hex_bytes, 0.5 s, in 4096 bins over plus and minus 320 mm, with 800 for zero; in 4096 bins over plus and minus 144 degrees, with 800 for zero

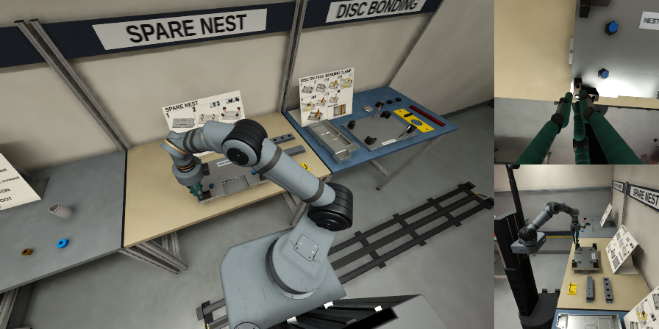R -209 680 379, 0 100 0, 37 0 93, 17. Base. Head -17 52. Camera 786, 0 78 62, 100 0 0

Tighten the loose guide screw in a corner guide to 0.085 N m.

7FF8027FC8018014D5DA7800800800800800
